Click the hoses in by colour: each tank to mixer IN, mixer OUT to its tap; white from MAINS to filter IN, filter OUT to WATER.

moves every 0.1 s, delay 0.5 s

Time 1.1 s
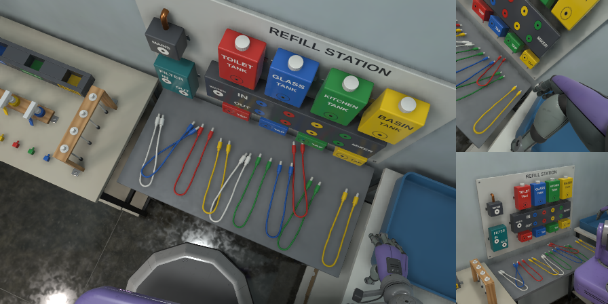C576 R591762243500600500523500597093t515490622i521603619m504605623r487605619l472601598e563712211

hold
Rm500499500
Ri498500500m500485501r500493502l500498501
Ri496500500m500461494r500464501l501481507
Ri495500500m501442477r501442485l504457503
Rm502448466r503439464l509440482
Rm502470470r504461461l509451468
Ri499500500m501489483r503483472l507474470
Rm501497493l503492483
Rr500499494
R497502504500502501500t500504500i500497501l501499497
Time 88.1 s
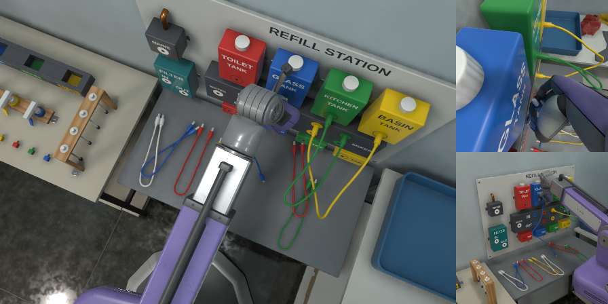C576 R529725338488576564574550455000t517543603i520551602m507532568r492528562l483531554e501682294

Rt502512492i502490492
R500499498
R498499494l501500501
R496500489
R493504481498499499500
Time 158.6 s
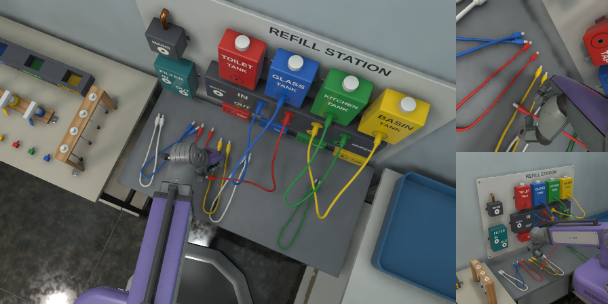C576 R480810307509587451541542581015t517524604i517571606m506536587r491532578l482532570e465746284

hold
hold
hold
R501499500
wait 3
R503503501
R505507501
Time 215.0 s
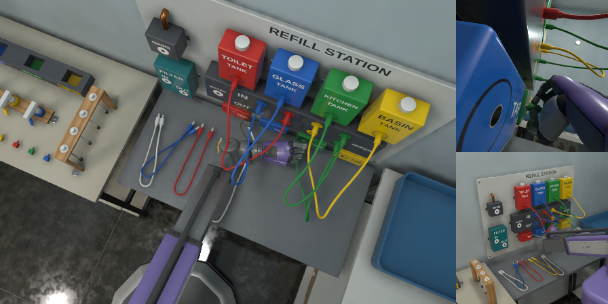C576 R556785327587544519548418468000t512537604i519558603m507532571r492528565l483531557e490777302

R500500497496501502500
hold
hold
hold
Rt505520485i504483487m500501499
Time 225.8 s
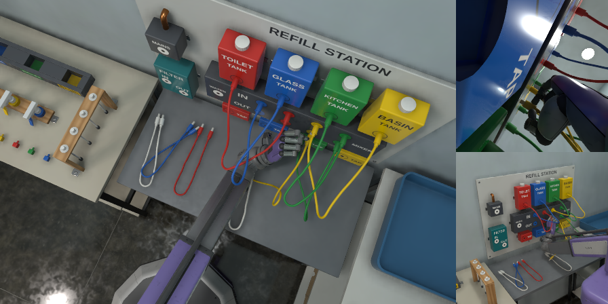C576 R556761322596473490476405522000t515537604i519558603m507532568r492528562l483531555e503788298

hold
Rt503514491i503486491r500500499l500500501
Rt500500499i499500500r500500499l500500499
Rt500499500i500501500r500500499l501500500
Rr499500500l501500500
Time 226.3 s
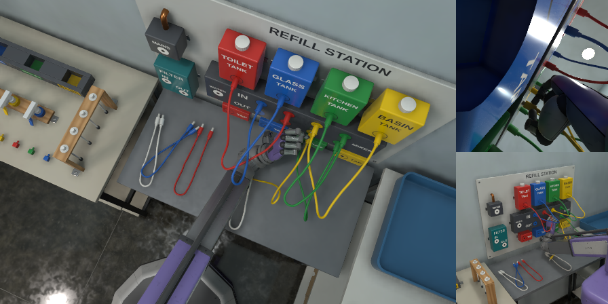C576 R556761323596473491476405522000t515537604i519558603m507532569r492528563l483531555e503788298

Rt501499500i500500499r500500501
Rt501498500i500501500r500500501
Rt500495500i499504501m500500501l500500501
Rt502494500i499505501m500500503r500501506l500499505
Rt503494500i499504501m500502511l500500507
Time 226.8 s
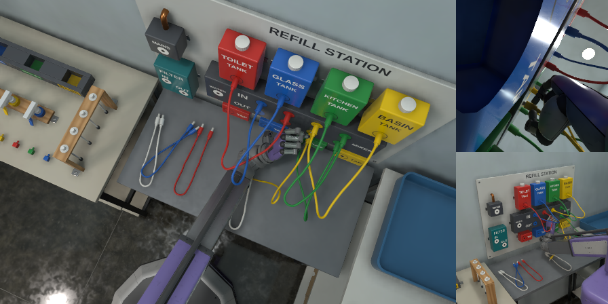C576 R556761323596473491476405522000t514536605i519560604m507532569r492528563l483531555e503788299

Rt503498499m500502509r499503507l500501511
R500499498501499500500t502501499m499502508r499502507l500501506
R500499498501497499500i500499500r499501507
R500499496502493499500m500501503r500501504l500500502
R500499495503489499500t500501500m500501503l500501506
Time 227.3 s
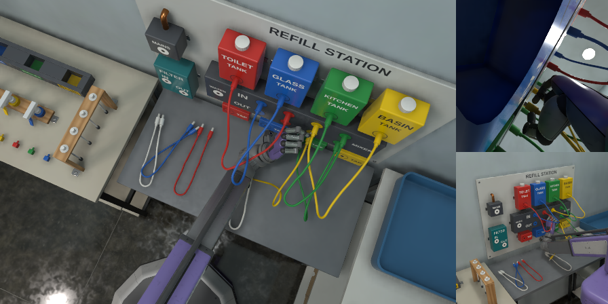C576 R556761324596473490476405522005t516529605i518565605m507533573r492529569l483530559e504788299

R500499495503488500500m500501503r500501501
R500499496502490500500m500501503r500500501l500501502
R500499497502494500500m500501503l500501502
Rm500501503
hold
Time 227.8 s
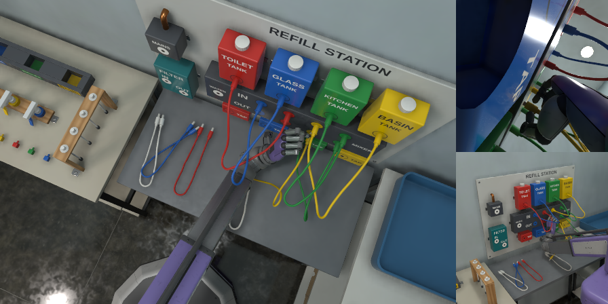C576 R556761323596472498473405517005t518530604i518565605m507535582r491531577l483531567e505788296

hold
Rt500502500i500498500
Rt500505500i501495499
hold
Rt500499500i501495499
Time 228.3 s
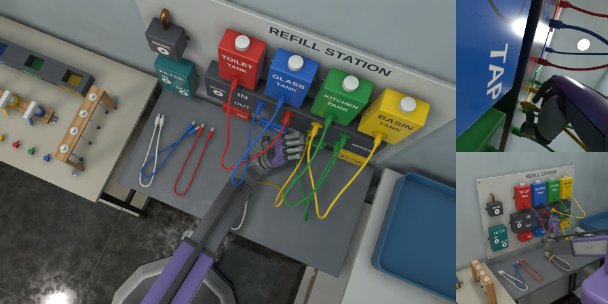C576 R556761322596472507472405512005t517531604i518565605m507536586r491532579l482532570e505788293

Ri500495499
Rt501505497i501494497r500499498l500500499
Rt502518491i503485490m500499496r500499496l501499497
Rt503527483i505478481m500498496l501499496
Rt504528481i506477479m500498496r500499496l502499496
R501499501500499499500m500498496r500499496l501499496
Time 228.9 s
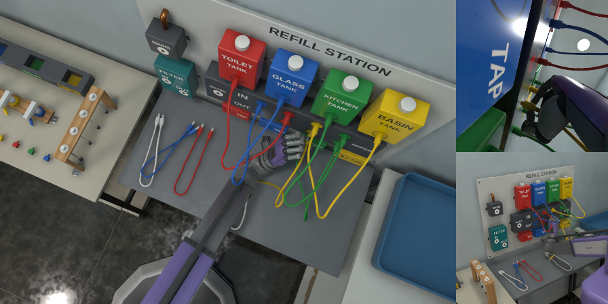C576 R556761322596472507472405512001t517531604i519559604m507536586r491532579l482532570e505788293

R502499503501498499500t504528480i506477479m500498496r500499496l501499496
R503499505503498499500m500499496r500499496l501499496
R504500508504497499500m500499496r500499496l501500496
R506500511504496498500t505527479m500499496r500499496
R507501511504496498500m500499496r500499496l500500498
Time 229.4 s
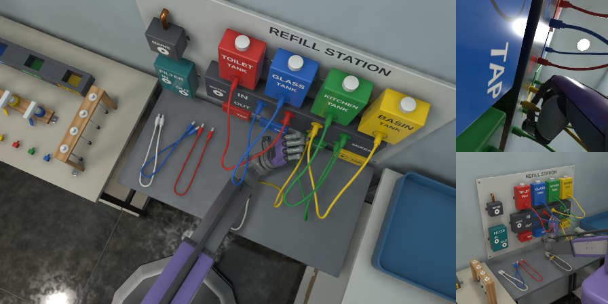C576 R557761322596472507471405512000t518535604i519557603m507534582r492530574l483531565e505788293

R506501509m500499496r500499496l500500498
hold
Rm500500497r500500496l500501499
R504500508
R504499508
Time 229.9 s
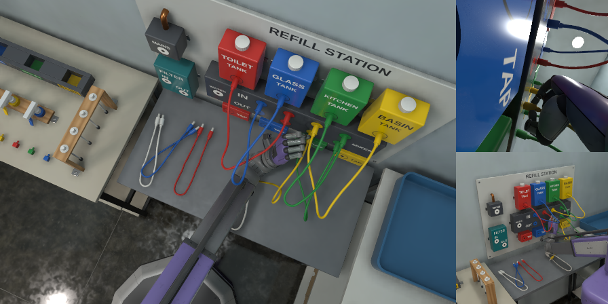C576 R557761324594469511468405504000t513536604i519558603m507532576r492529569l484530559e508790296

R504498507498501500500m500501498r500500497
R503498505497502501500
R502498503497502502500
R501498500497502502500
R500499499497502501500
R500499499
R500499500499501500500
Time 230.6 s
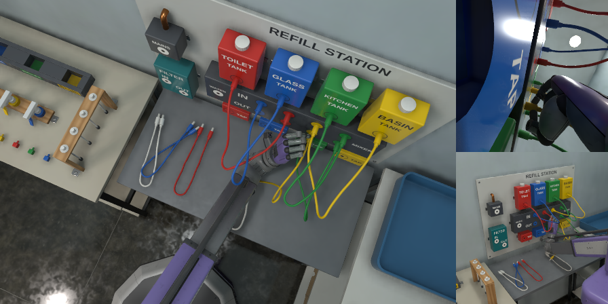C576 R557761325594469511468405504000t513537604i519558602m507532571r492528565l483531557e508790295

hold
hold
Rt504520486i504482487l501500500
Rt501507496i501494497r500500499l501500500
Rt500499500i500501500r500500501l500500501
